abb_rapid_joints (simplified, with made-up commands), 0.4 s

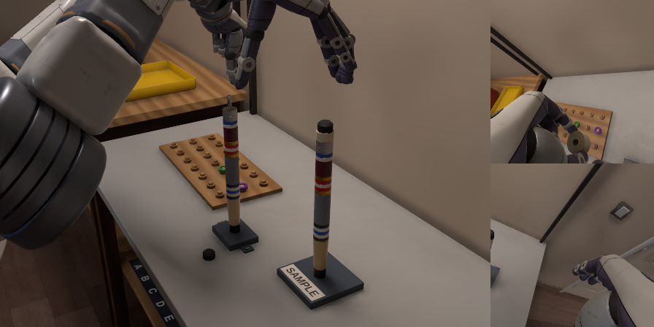R joints 127 39 -83 86 -90 97 -133, 556 -188 1226, 0 0 -100, 100 0 0, 96, tips 15 -12 123, 21 106 124, 4 106 125, -13 107 122, -28 104 102. L joints 124 35 -100 93 82 -113 107, 564 231 1100, 0 0 -100, -50 -86 0, 12, tips 16 -27 124, 16 -64 125, 7 -45 63, -10 -43 56, -22 -42 50. Torso joints 582. Base. Camera 386 -806 1424, 16 88 -44, 98 -19 -3
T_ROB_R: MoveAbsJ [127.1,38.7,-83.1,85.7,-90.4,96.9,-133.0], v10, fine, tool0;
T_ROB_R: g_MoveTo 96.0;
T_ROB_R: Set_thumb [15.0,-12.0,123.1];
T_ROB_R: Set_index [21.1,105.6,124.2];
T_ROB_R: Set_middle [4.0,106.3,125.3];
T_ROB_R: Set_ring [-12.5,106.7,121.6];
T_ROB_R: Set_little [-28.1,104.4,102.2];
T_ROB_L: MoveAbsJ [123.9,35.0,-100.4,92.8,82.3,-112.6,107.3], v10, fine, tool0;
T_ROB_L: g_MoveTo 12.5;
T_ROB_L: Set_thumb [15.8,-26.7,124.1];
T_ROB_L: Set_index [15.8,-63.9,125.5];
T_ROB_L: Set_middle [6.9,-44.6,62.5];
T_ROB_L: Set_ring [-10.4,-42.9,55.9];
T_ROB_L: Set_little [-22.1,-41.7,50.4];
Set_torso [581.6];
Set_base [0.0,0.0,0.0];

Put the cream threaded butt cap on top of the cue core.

T_ROB_R: MoveAbsJ [127.1,38.7,-83.1,85.8,-90.4,96.9,-132.9], v10, fine, tool0;
T_ROB_L: MoveAbsJ [128.8,29.7,-109.3,87.8,90.9,-113.9,119.2], v100, fine, tool0;
T_ROB_L: g_MoveTo 0.0;
T_ROB_L: Set_thumb [17.3,-44.5,119.2];
T_ROB_L: Set_index [18.1,-46.8,120.1];
T_ROB_L: Set_middle [6.9,-44.1,62.8];
T_ROB_L: Set_ring [-10.5,-43.2,55.9];
T_ROB_L: Set_little [-21.4,-40.8,51.0];
Set_base [0.0,0.1,0.0];
